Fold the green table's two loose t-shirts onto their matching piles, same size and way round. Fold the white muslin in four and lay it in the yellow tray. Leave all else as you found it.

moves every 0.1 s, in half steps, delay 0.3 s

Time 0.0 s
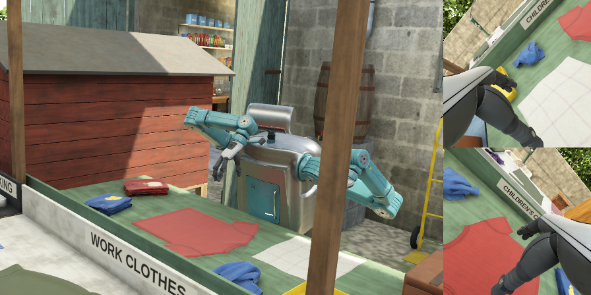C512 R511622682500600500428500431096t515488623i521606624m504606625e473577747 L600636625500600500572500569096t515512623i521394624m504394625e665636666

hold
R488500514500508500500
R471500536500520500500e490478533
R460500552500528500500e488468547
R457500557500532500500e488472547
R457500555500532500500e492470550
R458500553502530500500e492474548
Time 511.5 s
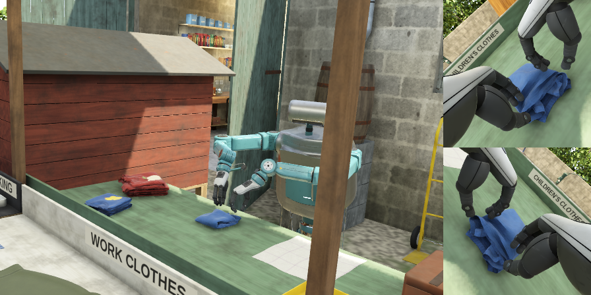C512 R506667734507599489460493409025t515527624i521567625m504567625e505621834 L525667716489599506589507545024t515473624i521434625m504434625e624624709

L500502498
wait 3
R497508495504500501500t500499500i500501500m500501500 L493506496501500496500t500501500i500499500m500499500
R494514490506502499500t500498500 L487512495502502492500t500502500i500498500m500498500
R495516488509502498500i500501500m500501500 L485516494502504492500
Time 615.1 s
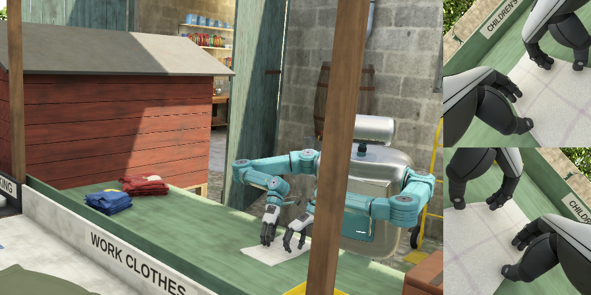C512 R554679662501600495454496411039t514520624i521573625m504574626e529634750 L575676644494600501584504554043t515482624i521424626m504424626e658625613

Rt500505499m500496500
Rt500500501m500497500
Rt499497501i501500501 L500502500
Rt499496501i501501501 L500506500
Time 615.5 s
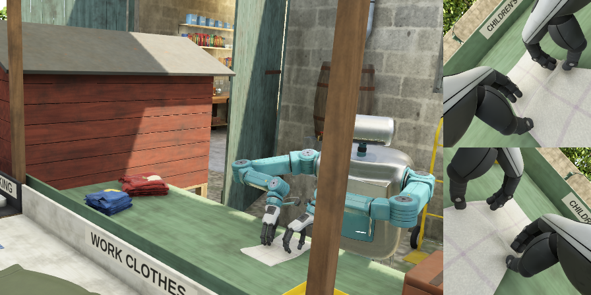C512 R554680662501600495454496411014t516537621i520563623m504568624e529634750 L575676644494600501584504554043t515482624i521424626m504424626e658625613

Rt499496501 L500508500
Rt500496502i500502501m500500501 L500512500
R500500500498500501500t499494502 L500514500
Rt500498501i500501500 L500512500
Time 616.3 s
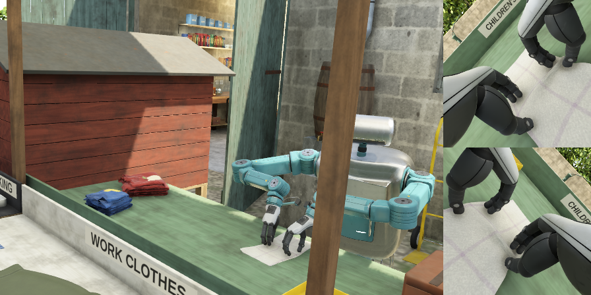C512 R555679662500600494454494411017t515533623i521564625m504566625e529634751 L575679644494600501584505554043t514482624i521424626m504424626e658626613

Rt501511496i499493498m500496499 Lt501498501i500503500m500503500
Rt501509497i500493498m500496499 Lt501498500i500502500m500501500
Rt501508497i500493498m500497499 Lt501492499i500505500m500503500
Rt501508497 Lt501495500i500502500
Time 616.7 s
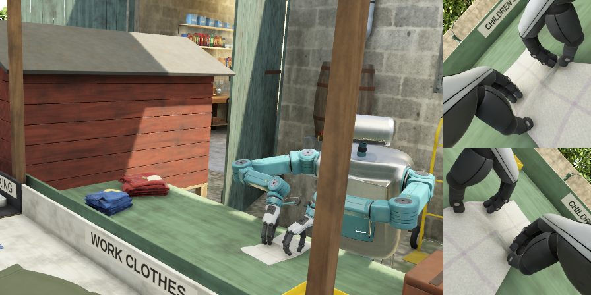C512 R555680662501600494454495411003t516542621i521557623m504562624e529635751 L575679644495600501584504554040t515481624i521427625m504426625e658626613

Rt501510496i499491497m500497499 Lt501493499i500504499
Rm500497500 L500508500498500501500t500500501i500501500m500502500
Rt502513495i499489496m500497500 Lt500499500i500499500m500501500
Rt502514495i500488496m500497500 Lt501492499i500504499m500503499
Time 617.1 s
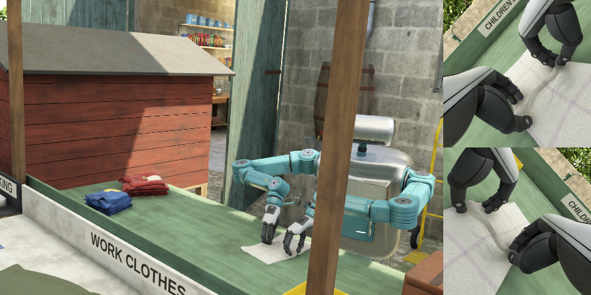C512 R554680662500600494454495411000t516543621i521557624m504558623e529635751 L575679644495600501584504554033t515478624i521431625m504429625e658626613

Rt502515494i500487495m500497499 Lt502483496i499511497m500506498
Rt502516493i500486495m500496499 Lt502474492i499516495m500508497
R500502500498500500500t502517492i499485494 Lt502478493i499514496m500508498
Rm501496499 Lt501487496m500506499
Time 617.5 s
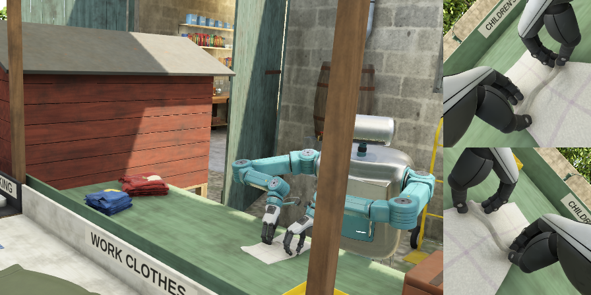C512 R554679662500600494454495411000t516544621i521557624m504556623e529635751 L575679644494600500584505554027t515474624i521434624m504432625e658626613

Rt502518492i498484494 Lt501493498
Rm500496498 Li500508498m500503500
Lt500494498i500507498
Rt502519491i498483493m500495498 Lt500496499i500507499m500502500
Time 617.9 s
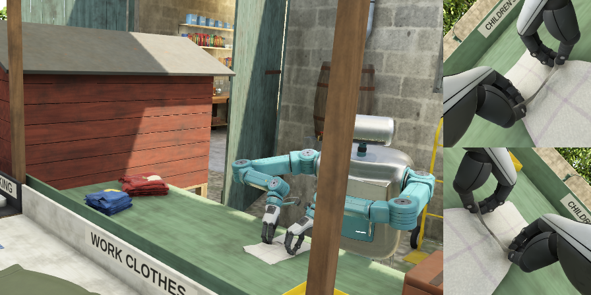C512 R554679662501600493454494411000t516544621i522557624m504555623e529635751 L575680644494600500584505554001t516458620i520443622m504440622e658627613

L500502500500500502500m500502500
Lt500496499
Lt500494498i500507498m500503500
Lt500493498i500507498
Lt501490497i500509497m500504499
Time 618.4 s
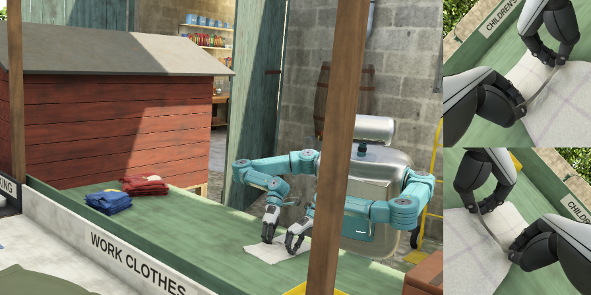C512 R555679662501600493454494411000t515544622i520557625m504554623e529635751 L575679644493600500584506554001t516459621i521444624m504442623e658627613

Lt501488496i499510497m500504499
Lt501485494i499512495m500505498
Lt501484494i499514495m500506498
Lt501483493i499515494
Lt502482492m501506498
Lt502481491i499516493m501507497
hold
Li500517493
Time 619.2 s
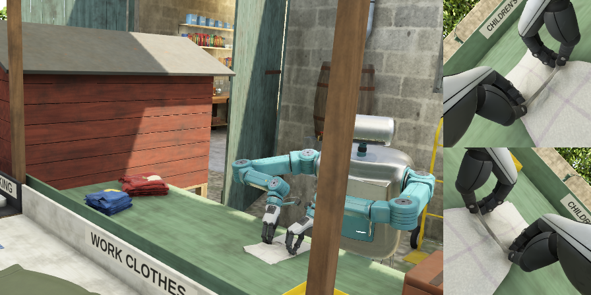C512 R555679662501600493454494411000t515544622i520557625m504554623e529635751 L575679644493600500584506554000t516458622i520444625m504444624e658627613

hold
hold
Lt502480491m500507497
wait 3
R498498500 L502502500
R498492500 L502496500
R498488500t503520491 L500492500
R500486500 L500486500
R500484500 L500484500i499517493
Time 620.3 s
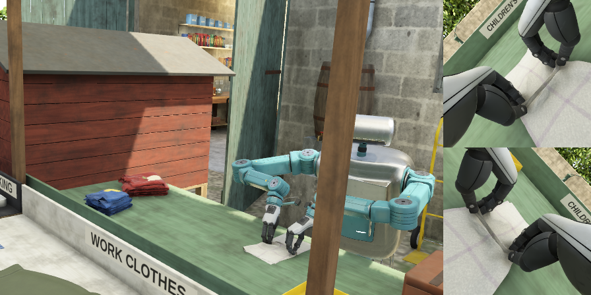C512 R555679662501600493454494411000t515544622i520557625m504554623e529634751 L575679644493600500584506554000t516459622i520445625m504445624e658627613

R500484500m500495498 L500484500
R500482500 L500482500t502479491
R500482500i500482492 L500480500i502518492
R500480500 L500478500m501506497e500482500
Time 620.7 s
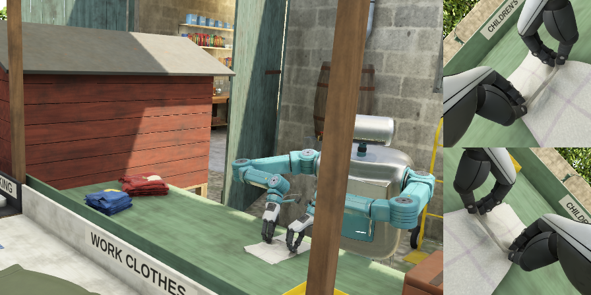C512 R554676662501600493454494411000t515544622i520557625m504554624e529633751 L575677644493600500584506554000t516459622i520445625m504446624e658626613

R500478500 L500478500m501507497e500480500
R500476500t502520491m501495498 L500478500t501479491i492514494
R500476500i495483493 L500476500
R500472500 L500474498t502480491m500506498
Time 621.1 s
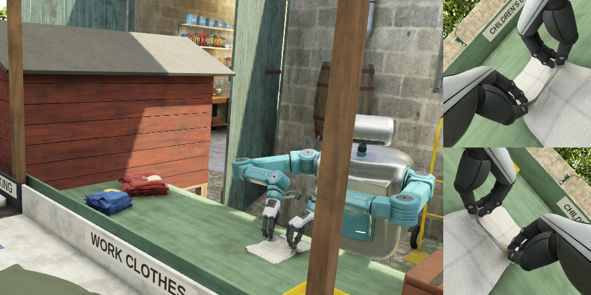C512 R554672662501600493454494411000t516545622i524556625m504554623e528632751 L575672644493600500584506554000t518458622i528447625m504447623e658623613

R500474500t501520490m500495497 L500474500t503480491i497518492
R500484500t501521490m500494497 L500484500i498519491
L500494500m500506497
Lt502479490m500507497
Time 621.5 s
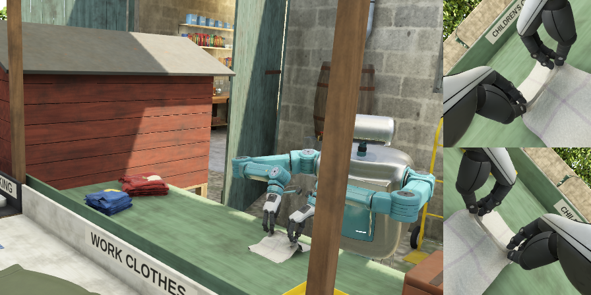C512 R554667662501600493454494411000t517545622i526556625m504553624e528629750 L575667644493600500584506554000t515456622i521445626m505448623e658620613

Li493517492
Ri494482492
Li492516493
hold
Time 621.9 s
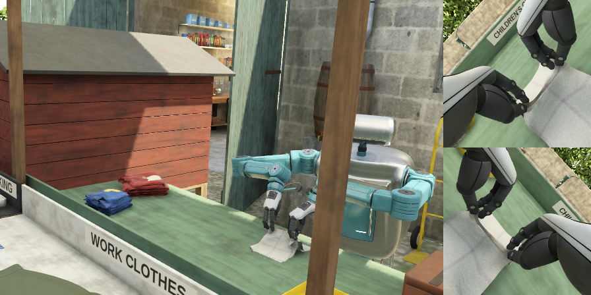C512 R554665662501600493454494411000t517545623i525556625m504553624e528629750 L575665644493600500584506554000t517456622i527447625m504449624e658619613

hold
Li495519491
Lm501506497
hold
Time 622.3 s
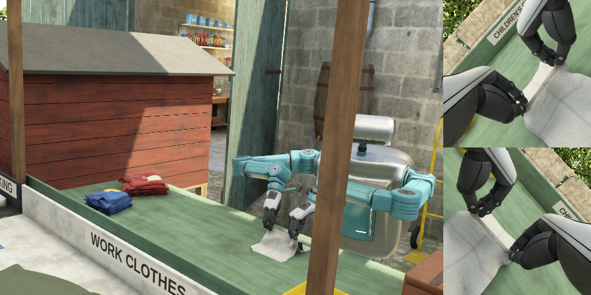C512 R555665662501600493454494411000t515545623i518558626m503552623e528629750 L575665644493600500584506554000t516456622i523446626m504449624e658619613

Lt502479490
hold
R500492500 L500494498
R498484500 L500484498
R500478500 L500476500
R500476500 L500476500
R498476500 L498478500
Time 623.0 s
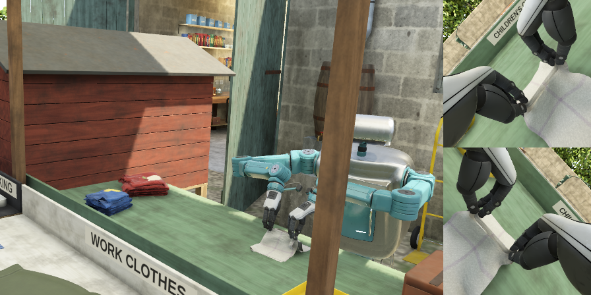C512 R554664662501600493454494411000t515545623i518558626m503552623e528628750 L575664644493600500584506554000t516456622i525446626m505449624e658618613

R498478500e499482496 L498478500
R500478500 L500476500
R500476500 L500476500
R500476500 L500478498
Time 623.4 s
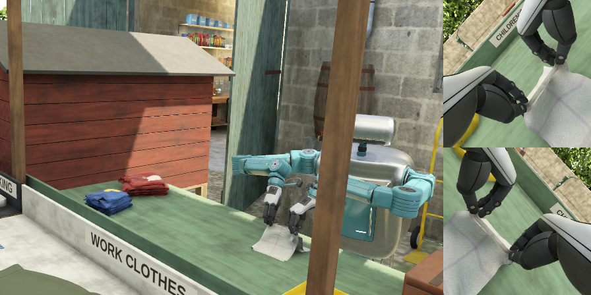C512 R554659662501600493454494411000t515545623i518558626m503552623e528626749 L575660644493600500584506554000t516456622i525446626m505449624e658616613

R500478500 L500478500e502480500
R498478500 L500476500
R498476500 L500476500
R500476500 L500476498
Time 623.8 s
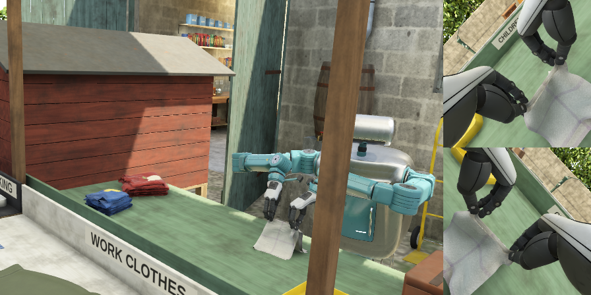C512 R554654662501600493454494411000t515545623i518558626m503552623e527623748 L575655644493600500584506554000t516456622i525446626m505449624e658613613

R500478500 L500478498
R500478500 L500478500
R500478500 L500476500
R498476500 L500476500
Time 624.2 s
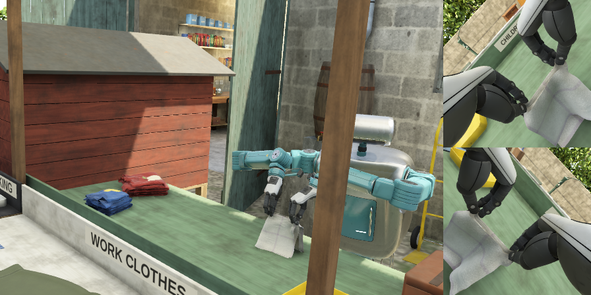C512 R554649662501600493454494411000t515545623i518558626m503552623e527621747 L575649644493600500584506554000t516456622i525446626m505449624e658610613

R498476500 L500478500
R498478500 L500478500
R500478500 L500478498
R500484500 L500484498
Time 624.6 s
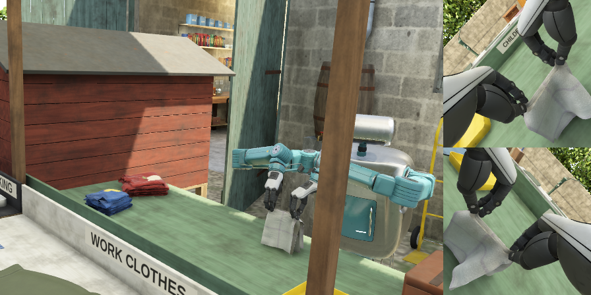C512 R554644662501600493454494411000t515545623i518558626m503552623e527619746 L575644644493600500584506554000t516456622i525446626m505449624e658607614

hold
hold
R500500500 L500500500
hold
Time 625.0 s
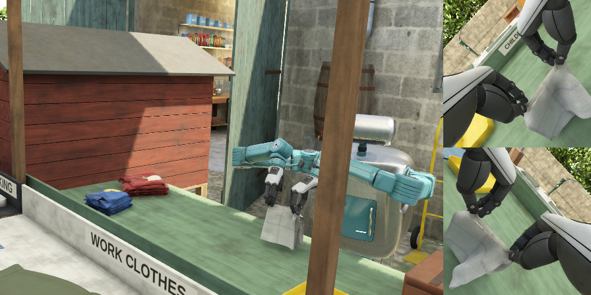C512 R554640662501600493454494411000t515545623i518558626m503552623e527617745 L575640644493600500584506554000t516456622i525446626m505449624e658605614

hold
hold
hold
hold
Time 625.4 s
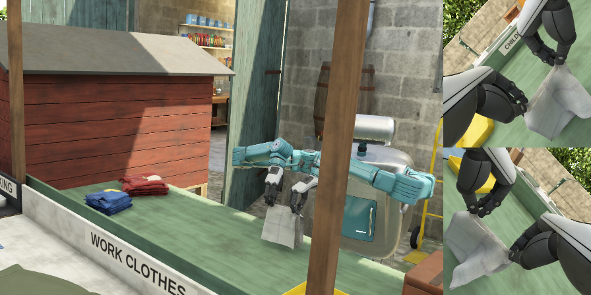C512 R554640662501600493454494411000t515545623i518558626m503552623e527617745 L575640644493600500584506554000t516456622i525446626m505449624e658605614

hold
hold
hold
R500494500500500502500 L500494500e500504500
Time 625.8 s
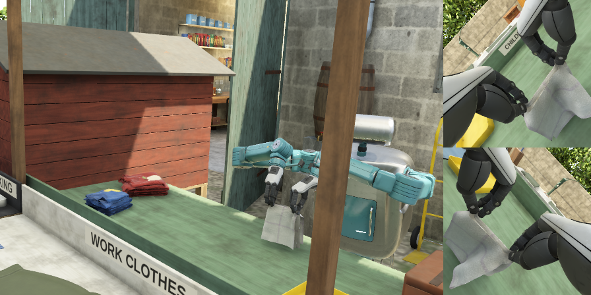C512 R554640662501600493454494411000t515545623i518558626m503552623e527617745 L575640644493600500584506554000t516456622i525446626m505449624e658605614

R501480502e504506491 L502480500e495520505
R501462502e510508486 L501464502498500501500e491528512
R500454502e514502485 L501454502e491522520
R500454500e516494485 L500454500500500500500e492514525
R500464500e517494490 L500464498e493514527
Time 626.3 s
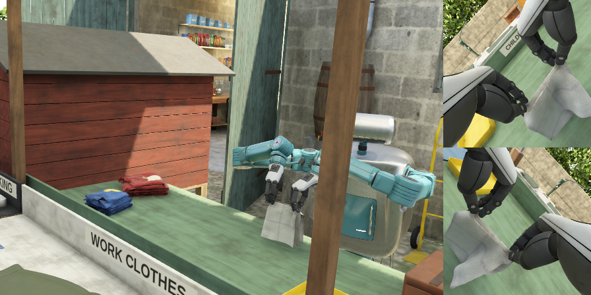C512 R554636662500600493454493411000t515545623i518558626m503552623e527618744 L575637644493600500584506554000t516456622i525446626m505449624e657607614

R499478498e516500492 L499480498e491522527
R497494497e511512490 L499496498500500498500e491530520
Re504514493 Le493522511
R498502500
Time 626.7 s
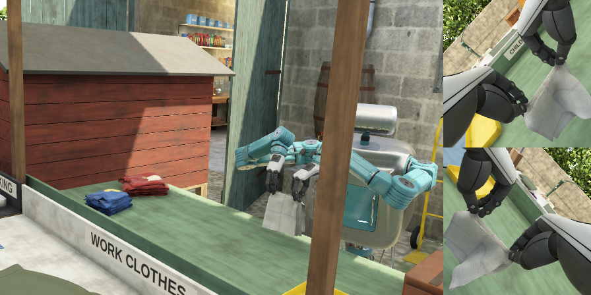C512 R554627662500600493454494411000t515545623i518558626m503552623e531617741 L575627644492600499584507554000t516456622i525446626m505449624e656610620

hold
hold
hold
hold
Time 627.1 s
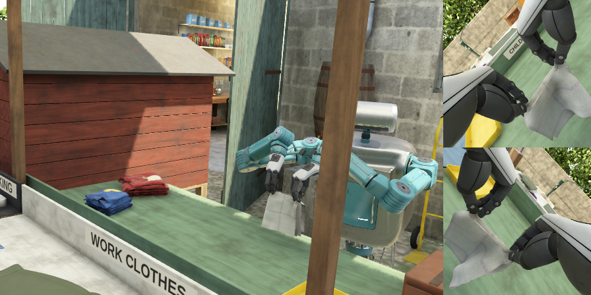C512 R554627661500600493454494411000t515545623i518558626m503552623e532619740 L574628643493600500584506554000t516456622i525446626m505449624e654615622

hold
hold
hold
hold
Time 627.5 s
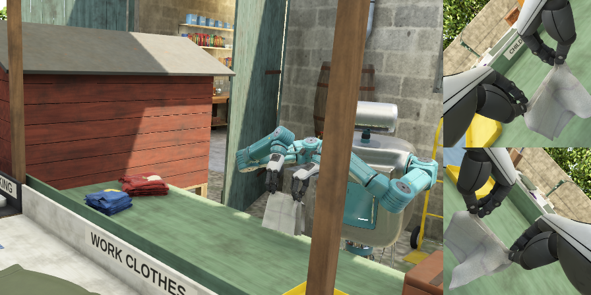C512 R554627662500600493454494411000t515545623i518558626m503552623e532619740 L575627643493600500584506554000t516456622i525446626m505449624e654615622

hold
hold
hold
hold
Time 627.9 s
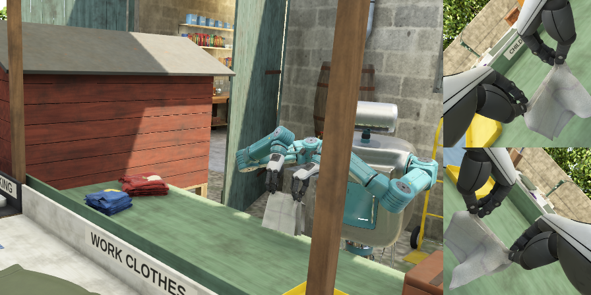C512 R554627662500600493454494411000t515545623i518558626m503552623e532619740 L575627643493600500584506554000t516456622i525446626m505449624e654614622

hold
B501501500
B506507499
B514517497
B522527495
B528535493
B533541492
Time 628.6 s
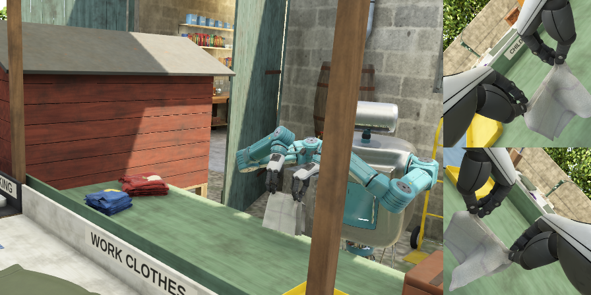C512 R554627660500600492454493412000t515545623i518558626m503552623e533619739 L575627642493600499584506554000t516456622i525446626m505449624e654614621

B537545492
B539547491
B539547491
B537545492
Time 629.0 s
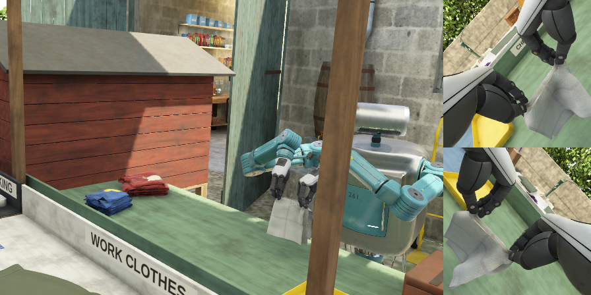C512 R558627642500600493452493413000t515545623i518558626m503552623e537619723 L578627623493600500585506552000t516456622i525446626m505449624e657614603

B534541492
B529535493
B523528495
B515519497
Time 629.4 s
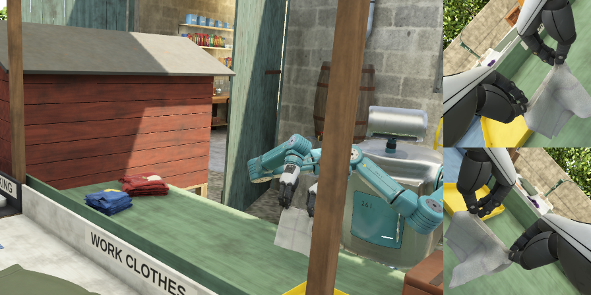C512 R562627618499600493450494414000t515545623i518558626m503552623e543619700 L581627599493600500587506550000t516456622i525446626m505449624e660614577

B507509498
hold
hold
hold
